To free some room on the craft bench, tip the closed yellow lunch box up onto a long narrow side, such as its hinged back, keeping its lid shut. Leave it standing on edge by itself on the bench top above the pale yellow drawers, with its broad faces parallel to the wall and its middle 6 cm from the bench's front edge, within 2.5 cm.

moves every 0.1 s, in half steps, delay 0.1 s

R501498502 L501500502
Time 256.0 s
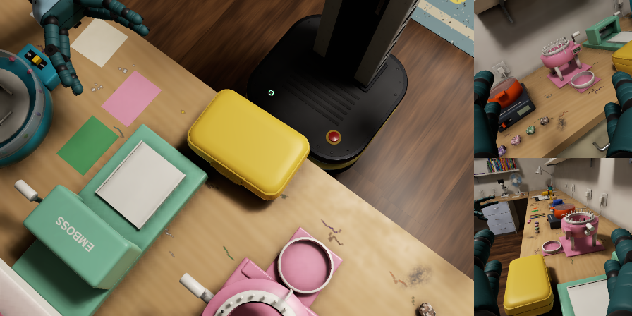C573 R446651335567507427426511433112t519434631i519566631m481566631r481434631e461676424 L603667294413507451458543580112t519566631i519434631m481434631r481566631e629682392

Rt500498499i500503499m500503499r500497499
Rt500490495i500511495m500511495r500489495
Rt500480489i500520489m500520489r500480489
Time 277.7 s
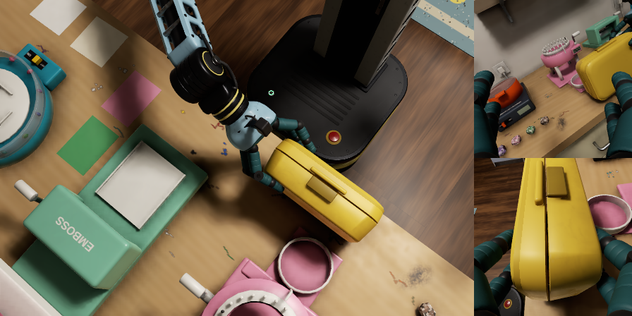C573 R516695305567555450435511425068t519459630i519543631m481543631r481459631e461667407 L603667294413507451458543580112t519566631i519434631m481434631r481566631e629682392

R499498503499500498500
hold
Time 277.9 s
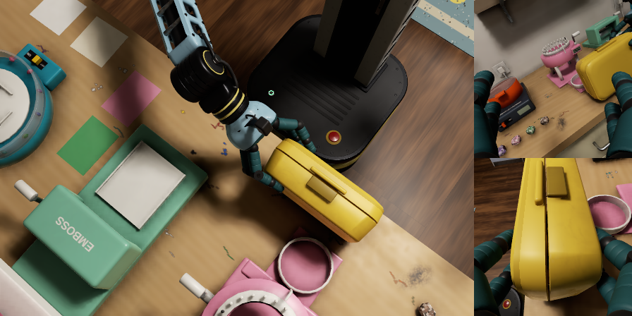C573 R516695305566555449434511425068t519459630i519543631m481543631r481459631e461667407 L603667294413507451458543580112t519566631i519434631m481434631r481566631e629682392

hold
hold
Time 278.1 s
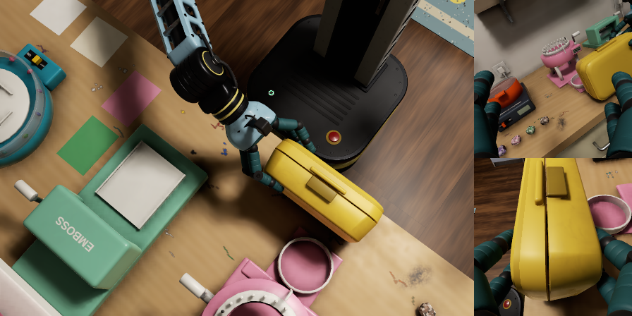C573 R516695305567555450435511425068t519459630i519543631m481543631r481459631e461667407 L603667294413507451458543580112t519566631i519434631m481434631r481566631e629682392

R502502504
R502506504
R501512502
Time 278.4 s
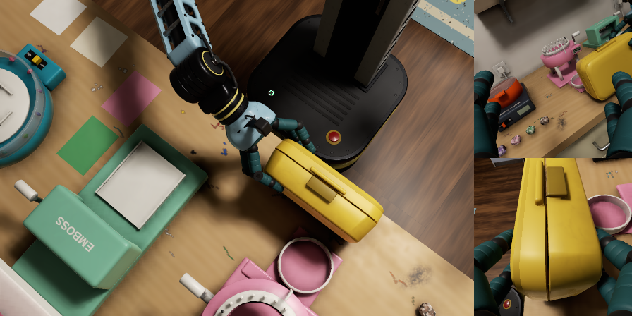C573 R516695305567555450434511425068t519459630i519543631m481543631r481459631e461667407 L603667294413507451458543580112t519566631i519434631m481434631r481566631e629682392

R499512503
R499512503
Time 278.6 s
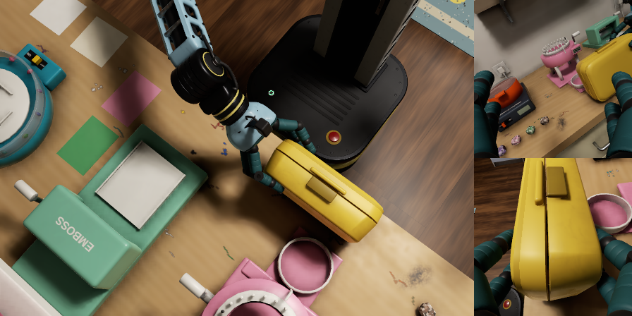C573 R516697305567555450434511425068t519459630i519543631m481543631r481459631e461668407 L603667294413507451458543580112t519566631i519434631m481434631r481566631e629682392

R499498503
hold
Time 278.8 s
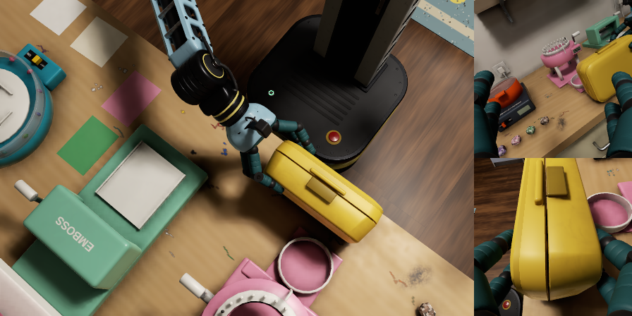C573 R516697305567554449435511425068t519459630i519543631m481543631r481459631e461668407 L603667294413507451458543580112t519566631i519434631m481434631r481566631e629682392

hold
hold
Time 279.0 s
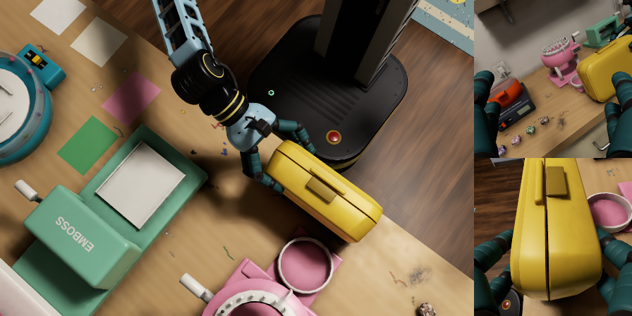C573 R516697305567555449435511425068t519459630i519543631m481543631r481459631e461668407 L603667294413507451458543580112t519566631i519434631m481434631r481566631e629682392

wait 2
Rt500527495i500460491m500461492r500537492
Rt500513499i500480498m500481498r500518498
Rt500499500i500501500m500501500r500499500
Rt500498500i500502500m500502500r500498500
Rt500496500i500504500m500504500r500496500
